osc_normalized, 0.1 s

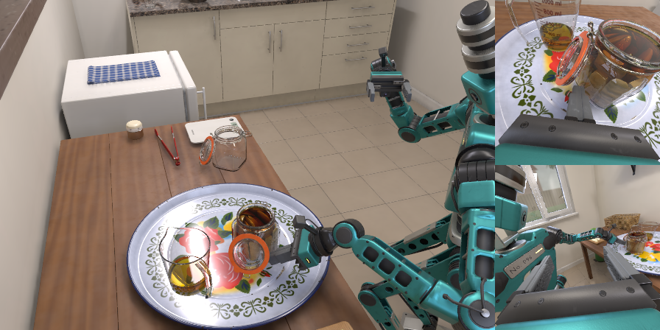R 321 -61 303, -35 93 -7, 94 35 -5, 94. L 451 477 50, 79 21 -57, 26 -97 0, 0. Camera 153 1156 821, 40 -73 -55, -88 -47 -1

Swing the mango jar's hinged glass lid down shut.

[0.000, 0.000, 0.000, 0.000, 0.000, 0.000, -1.00, -0.002, 0.021, -0.003, 0.000, 0.000, 0.000, 0.99]
